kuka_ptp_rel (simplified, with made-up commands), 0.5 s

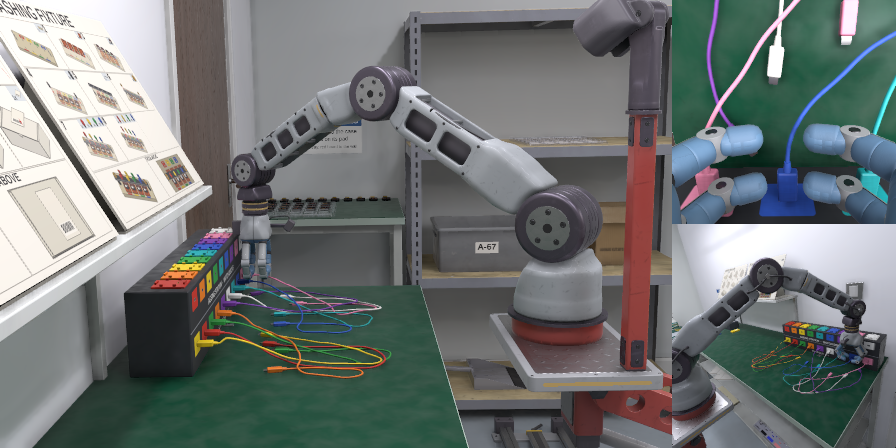R joints 33 51 70 0 58 -123, 871 -380 52, 0 0 -100, 1 100 0, 25, tips 19 -20 130, 18 20 130, -18 20 130, -18 -20 131. Torso joints 403. Base. Camera 657 1373 476, 2 -99 -17, -100 -1 -2

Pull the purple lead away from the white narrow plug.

PTP_REL {A1 6.28, A2 -5.70, A3 9.53, A4 0.09, A5 -3.83, A6 5.33}
GRIP(24.9)
